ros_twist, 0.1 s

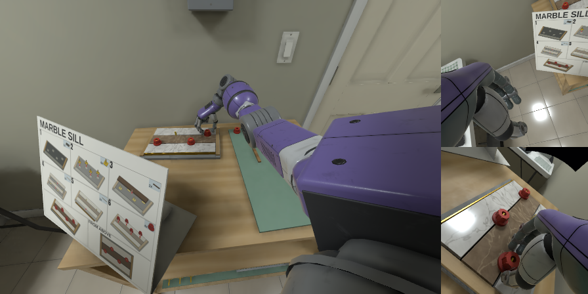R 587 -460 49, -1 0 -100, 62 78 0, 35, tips 15 21 124, 23 72 126, 6 72 125, -10 41 66. L 558 292 435, -37 20 -91, -79 44 42, 30, tips 15 -24 125, 23 -69 125, 6 -69 125, -10 -40 66. Base. Head -49 41. Camera 154 -63 459, 50 -56 -66, -75 -66 0

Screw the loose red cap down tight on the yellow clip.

right_twist: {linear: {x: 0.003, y: 0.003, z: 0.002}, angular: {x: 0.00, y: 0.00, z: 0.00}}
right_gripper: {position: 0.033}
right_thumb: {thumb_x: 0.001, thumb_y: 0.030, thumb_z: -0.001}
right_index: {index_x: 0.000, index_y: -0.030, index_z: 0.000}
right_middle: {middle_x: 0.000, middle_y: -0.013, middle_z: -0.002}
right_ring: {ring_x: 0.000, ring_y: 0.000, ring_z: 0.000}
left_twist: {linear: {x: 0.000, y: 0.000, z: 0.000}, angular: {x: 0.00, y: 0.00, z: 0.00}}
left_gripper: {position: 0.030}
left_thumb: {thumb_x: 0.000, thumb_y: 0.000, thumb_z: 0.000}
left_index: {index_x: 0.000, index_y: 0.000, index_z: 0.000}
left_middle: {middle_x: 0.000, middle_y: 0.000, middle_z: 0.000}
left_ring: {ring_x: 0.000, ring_y: 0.000, ring_z: 0.000}
cmd_vel: {linear: {x: 0.000, y: 0.000}, angular: {z: 0.00}}
head: {pan: 0.00, tilt: 0.00}
